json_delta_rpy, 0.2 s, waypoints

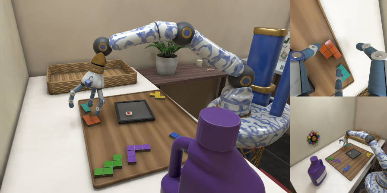R 648 -351 79, 35 -4 -94, 27 -95 14, 101, tips 0 -59 147, 51 29 147, -51 29 147. Camera 961 347 471, -61 -67 -42, -75 67 2

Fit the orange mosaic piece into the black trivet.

{"arm": {"position": {"x": 18.3, "y": -4.2, "z": -16.3}, "rotation": {"roll": -1.5, "pitch": 0.3, "yaw": 2.0}, "grip": 0.72, "thumb": {"thumb_x": 0.0, "thumb_y": -0.2, "thumb_z": 0.0}, "index": {"index_x": 0.3, "index_y": 0.3, "index_z": 0.0}, "middle": {"middle_x": -0.3, "middle_y": 0.2, "middle_z": 0.0}}}
